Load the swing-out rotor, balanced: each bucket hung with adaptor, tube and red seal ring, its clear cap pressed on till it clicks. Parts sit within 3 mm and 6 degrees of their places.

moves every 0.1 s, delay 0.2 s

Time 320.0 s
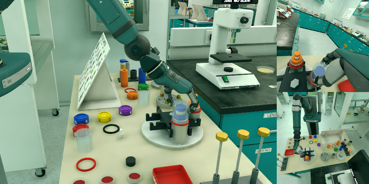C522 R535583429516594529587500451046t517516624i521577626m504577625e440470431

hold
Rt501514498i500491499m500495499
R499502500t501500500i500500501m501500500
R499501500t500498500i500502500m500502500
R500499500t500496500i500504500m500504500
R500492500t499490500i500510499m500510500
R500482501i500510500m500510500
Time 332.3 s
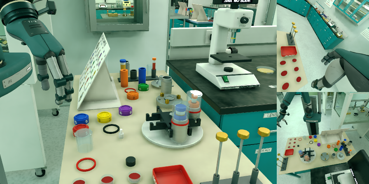C522 R457543362502600502567500426067t515505625i522588625m504588625e382443432

R488496487499502502500
hold
hold
hold
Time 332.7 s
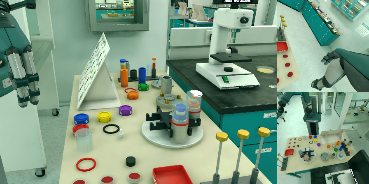C522 R448540353500600500562500421067t515505625i522588625m504588625e380443433

hold
B500500503
B500500509
B499500516
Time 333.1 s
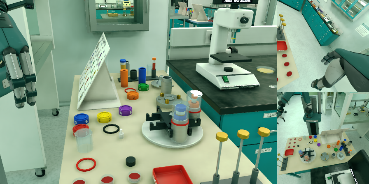C522 R448540352500600500562500421067t515505625i522588625m504588625e380443433

B499500522
R500500501 B498500529
B498500535
B498500541
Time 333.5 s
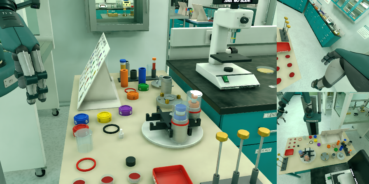C522 R452540358500600500566500425067t515505625i522588625m504588625e380443434

B498500546
R501500500500500500500 B497500552
B497500557
B497500562
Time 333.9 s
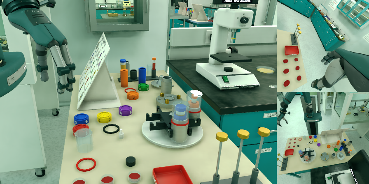C522 R460540368500600500574500433067t515505625i522588625m504588625e380443436

B496500567
B496500571
B496500575
R500500501 B496500579
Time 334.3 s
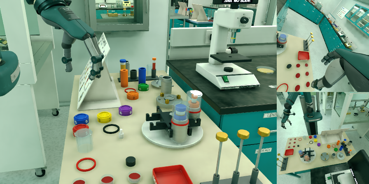C522 R469540387500600500585500448067t515505625i522588625m504588625e378443439

B495500581
B495500584
B496500586
B496500588
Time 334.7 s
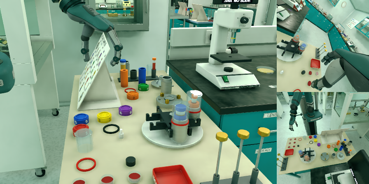C522 R476540413500600500595500469067t515505625i522588625m504588625e375443442

B495500589
B495500589
B495500590
B495500589
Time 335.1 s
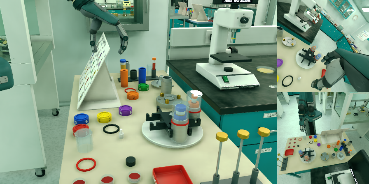C522 R477540442500600500600500494067t515506625i522588625m504588625e372443445

B495500589
B495500587
B495500586
B495500584
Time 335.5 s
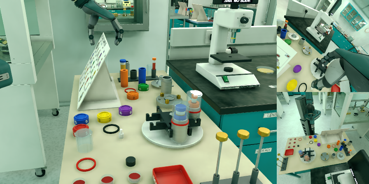C522 R469540470500600500598500519067t515505625i522588625m504588625e368443447

B496500581
B496500578
B496500574
B496500570
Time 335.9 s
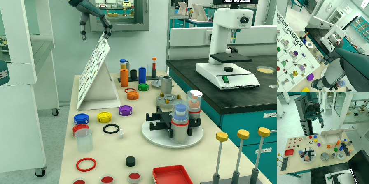C522 R457540495500600500591500542067t515505625i522588625m504588625e363443447

B496500566
B496500561
R500500500 B497500556
B497500551
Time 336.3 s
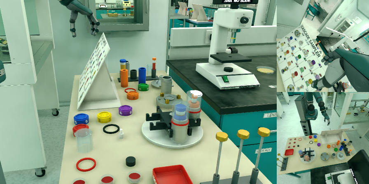C522 R442540512500600500581500559067t515505625i522588625m504588625e359443447

B497500545
R500500500 B498500538
B498500532
B499500526
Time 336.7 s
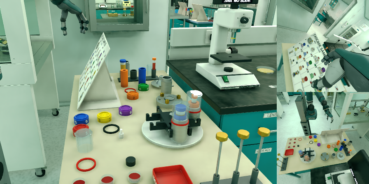C522 R429540522500600500572500570067t515505625i522588625m504588625e357443447

R501500500 B499500520
B499500514
B499500507
B504500502
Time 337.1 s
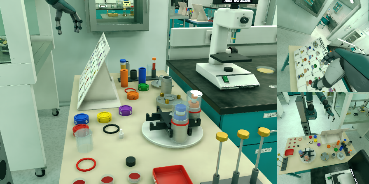C522 R423540527500600500566500575067t515505625i522588625m504588625e355443446

R500500500 B514500500
B527500499
B540500498
B551500497
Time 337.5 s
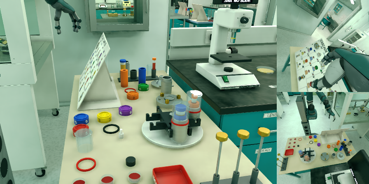C522 R421540531500600500566500575067t515505625i522588625m504588625e355443448

B560499498
B564499498
B565500500
B563500501
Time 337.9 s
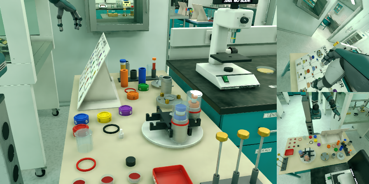C522 R418540552500600500566500575067t515505625i522588625m504588625e351443468

B558500500
B548500499
B537500500
B524500500
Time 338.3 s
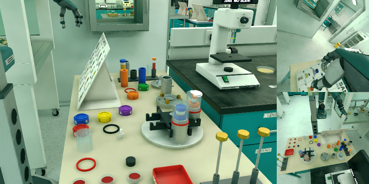C522 R413540577500600500566500575067t515506625i522588625m504588625e346443493

B511500500
B503500496
B500500489
B501500480
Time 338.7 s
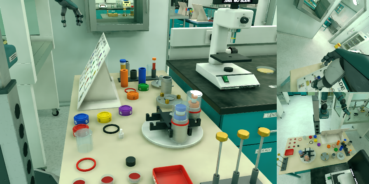C522 R412540585500600500566500575067t515506625i522588625m504588625e345443504

B502500472
R500500500 B503500463
R501500499 B504500455
B504500448
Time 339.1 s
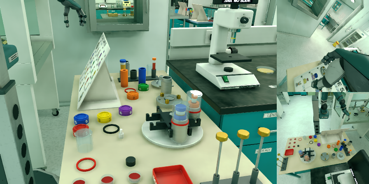C522 R418540581500600500571500571067t515505625i522588625m504588625e345443505

B505499442
B505499436
B506499429
R500500500500501500500 B506499425
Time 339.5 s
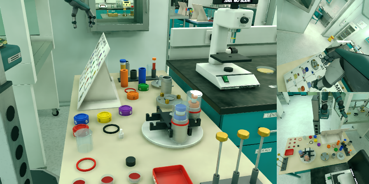C522 R432540570500600500581500559067t515505625i522588625m504588625e348443506

B507499421
B507499418
R501500499500500500500 B507499415
B507499414
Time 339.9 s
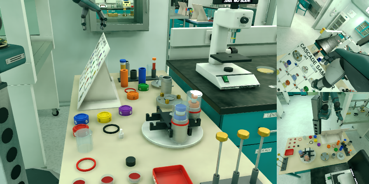C522 R448540552500600500592500539067t515505625i522588625m504588625e352443507

B507499414
B507499414
B507499415
R500500500 B507499416
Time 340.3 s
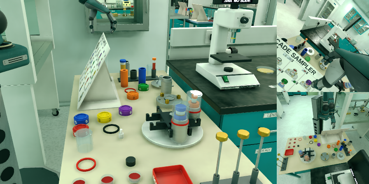C522 R461540527500600500599500515067t515506625i522588625m504588625e357443507

B507499419
B506499423
B506499427
B505499431
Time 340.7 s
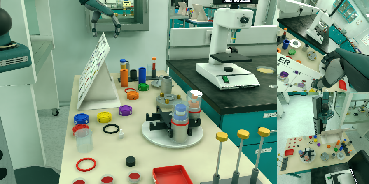C522 R467540501500600500600500491067t515506625i522588625m504588625e362443507

B505499437
B504499444
B504499452
R500500501 B503499459
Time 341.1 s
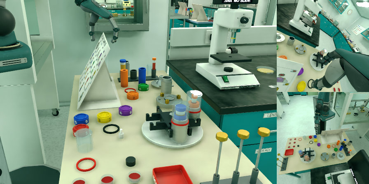C522 R468540479500600500596500472067t515505625i522588625m504588625e365443505

B503499466
B502499474
B501499483
B500499492
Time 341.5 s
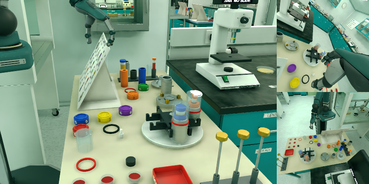C522 R466540467500600500592500461067t515505625i522588625m504588625e367443504

hold
R500500501
hold
hold
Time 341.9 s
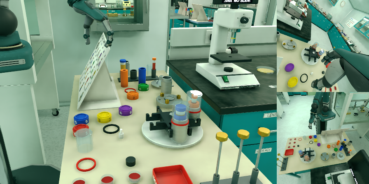C522 R465540464500600500591500459067t515506625i522588625m504588625e368443503

R505504505499497500500 B500500500
R512508512498493500500
R521515523497488500500
R529520531496484500500
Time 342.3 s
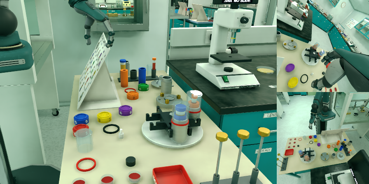C522 R467541466500600499593500462067t515505625i522588625m504588625e368443503

R533524537495482500500
R535525539494481500500
R535525540494481499500
R535525541495482499500
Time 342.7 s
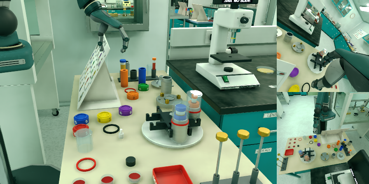C522 R478549477500600492599499484067t515505625i522588625m504588625e379444501

R535525541495483499500
R535525541495483499500
R535525541494484498500
R535525542494484498500
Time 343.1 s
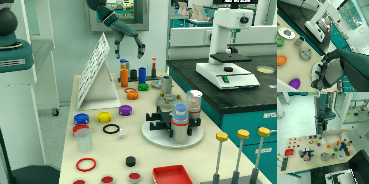C522 R493560492503599484600498509067t515506625i522588625m504588625e395449501

R535525542494484497500
R534525541494485497500
R534525540495486497500
R534525540495486498500
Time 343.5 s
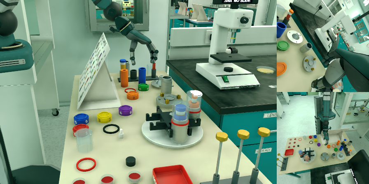C522 R507570508510597477595498532067t515506625i522588625m504588625e410457505

R534525541494486497500
R534525540494486497500
R534525539494487497500
R532524537495488497500
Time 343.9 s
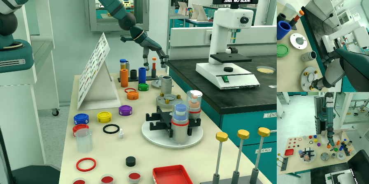C522 R522580523517594472587499550067t515506625i522588625m504588625e424468512

R525519530496491497500
R516512521498494497500
R508505511499497498500
hold
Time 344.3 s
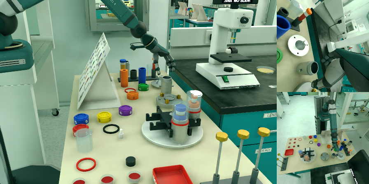C522 R534589536524592469578500563067t515506625i522588625m504588625e434482519

hold
hold
hold
R500505500
R499510500
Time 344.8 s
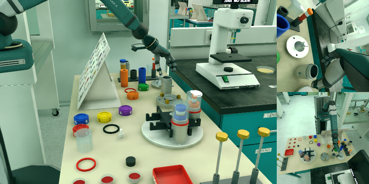C522 R535590538526591469577500564067t515506625i522588625m504588625e435484520

R499513500
R499513500t500504500i499495500m500495500
R500511500
R500510500t500504500i500495500m500495500
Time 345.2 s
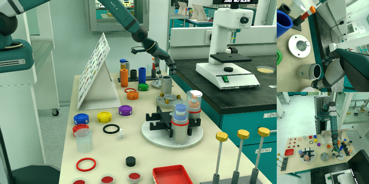C522 R535594538526591469577500564067t515506625i522588625m504588625e436486520

R500507500t500504500i500495500m500495500
R500504500t500504500i500495500
Rt500504500
Rt499500500i500499500
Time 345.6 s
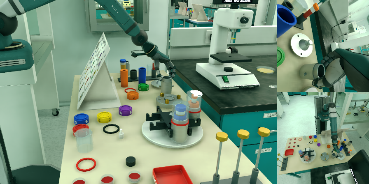C522 R535597538526591469577500564056t515510625i521581625m504581625e437488520

Rt500503500i500498500m500498500
Rt500504500i500495500m500495500
Rm500495500
Rt500505500i500495500m500495500
Rt500504500i500495500m500495500
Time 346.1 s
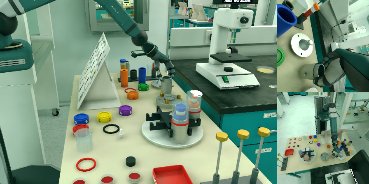C522 R535598538526591469577500564046t515515625i521576625m504576625e437489520

Rt500501500i500499500m500499500
Rt500503499i500498499
R501500499503504503500t500504499
R502499499506509505500t500505499i500496499m500497499
R502499499508511506500
R501499499509512506500
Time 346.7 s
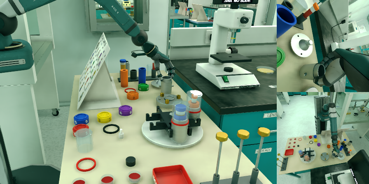C522 R535598538524592470578500562043t515517624i521574625m504575626e437489520

R501499498509513505500i500497500
R502499498509513505500
R502499498509513504500
R501499498509514504500
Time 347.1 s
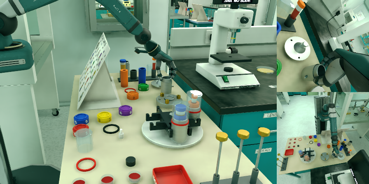C522 R535598538512597478588500548041t515517624i521573625m504574625e438490519

R501499498510514503500
R501499499510514503500
R501499499510514502500
R501500498510514502500
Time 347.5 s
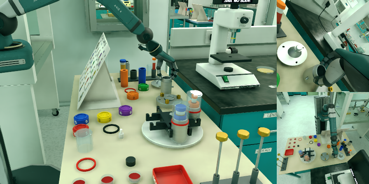C522 R535597538503599490595500530041t515517624i521573625m504574625e439490518

R500500497510514501500
R500500497510514501500
R500500497510514501500
R500500498510514500500
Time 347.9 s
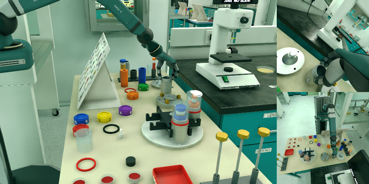C522 R535597538500600505600500510041t515517624i521572625m504574625e439490518

R500500498511514499500
R499500498511514499500
R499500498510513499500
R499500498509511498500
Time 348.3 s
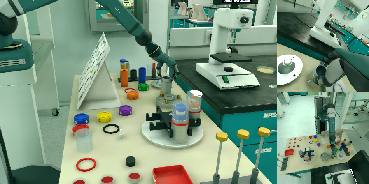C522 R536597537502598519599500490041t515517624i521572625m504574625e439490517

R499501499506507498500
hold
R500500500
hold
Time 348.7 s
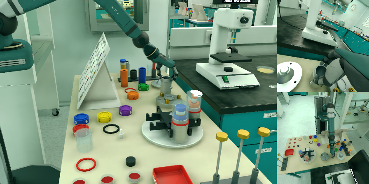C522 R535597537508595531597500474041t515517624i521572625m504574625e438489516

hold
R498500498503503500500
R497501496506507499500
R497501496507508498500
R498501498507507497500
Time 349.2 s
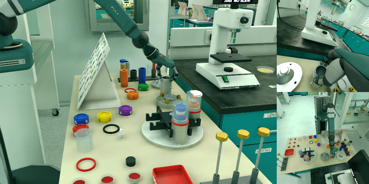C522 R535597537509594532596500473041t515517624i521572625m504574625e438488516

R499500499504505498500
R500500499
hold
R500500500500500500500
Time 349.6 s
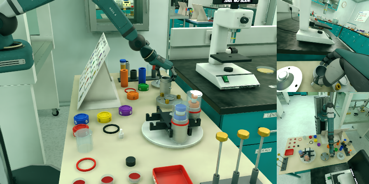C522 R535597536516591539593500463041t515517624i521572625m504574625e438488515

Rt501506500i499498500
R500501500t501512499i499494499m501495499
Rt502519497i499490498m501493498
Rt501516497i500491498
R500499500t501514498i500492499m500494499
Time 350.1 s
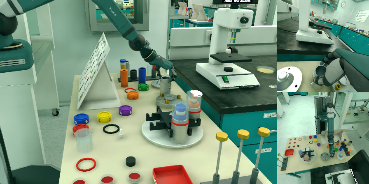C522 R535597536516591539593500463040t516518624i521572625m504574625e438488515

R500492498t500512498i500493499
R499482495500501500500
R498468490500502500500t501513498i499492498
R496459483500503500500t501515497i499491498m500493498
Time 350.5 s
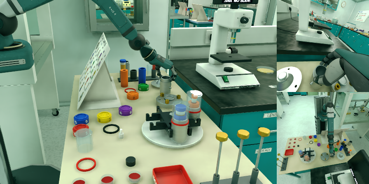C522 R535596535516591539593500463039t516518624i521572626m504574626e437487515

R494461474500504500500t501517497i499490498
R492470466500506500500t501518496i500490497
R490483458500507501500
R489493452500508501500
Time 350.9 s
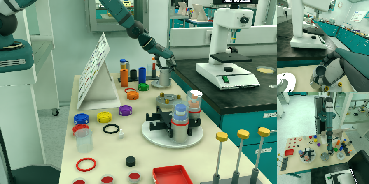C522 R533581527518591538591500458039t516518624i520571625m504573626e431477512

R488498449500509500500
R488498447500509500500
R488499447500509500500
R488499447500509500500
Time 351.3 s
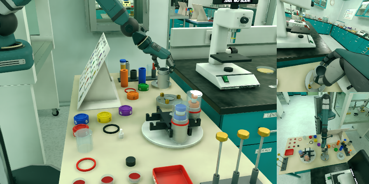C522 R528578508522590536585500448039t516519624i521571625m504573626e427471504

R487499446500510500500
R487499446500510500500
R487499446500510500500
R488499447500509500500
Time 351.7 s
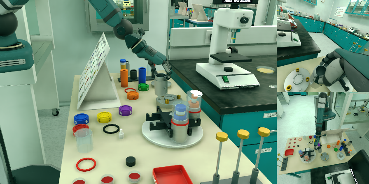C522 R523578486527590533577500436039t516519624i521571625m504573626e424469496

R488499446500509500500
R487499447500509500500t500518496m501492497
R487500447500510500500
R488500450500509500500
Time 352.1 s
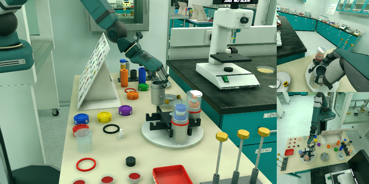C522 R519578464532590529568500426039t516519624i521571625m504573626e422469488

R491501461500507500500
R493502473500504500500
R496502486
hold
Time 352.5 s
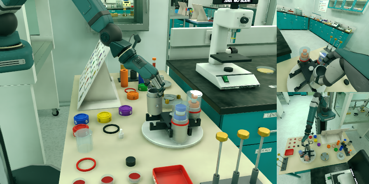C522 R515578447535590526559500419039t515518624i521571625m504574625e420469481

R499499499500500500500
hold
hold
hold
R501502499499498503500
